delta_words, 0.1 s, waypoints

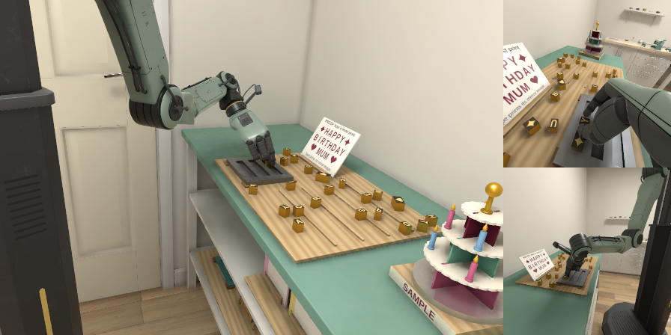R 77 404 1074, 42 90 12, 32 -2 -95, 8, tips 20 37 148, 21 76 150, 8 53 86, -13 49 77. Base. Camera 452, 2 38 93, 100 -6 0

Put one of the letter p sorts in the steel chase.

R right 3 up 13 near 1 close 1t500500500i499500500m500500501r500500501 B500500500
